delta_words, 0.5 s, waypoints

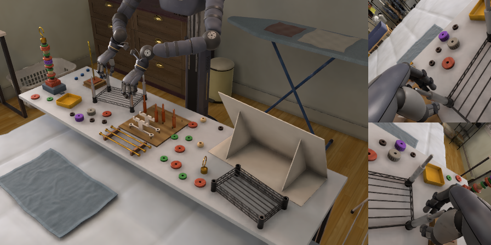R -411 884 1740, 0 100 0, -82 0 -57, 22, tips 15 29 124, 24 65 125, 6 65 125, -10 40 64, -22 39 58. L -258 883 1528, 0 100 0, 75 0 66, 22, tips 15 -28 124, 24 -65 125, 6 -65 125, -10 -41 64, -21 -39 59. Base. Camera 982, 0 57 82, 100 0 0

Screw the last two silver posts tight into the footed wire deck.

R up 1 ccw 42 open 1t500500500i500500500m501501500r500500502l500500502 L left 1 ccw 48 open 1t500500500i500501500m500501500r500501502l500500500 B500500500
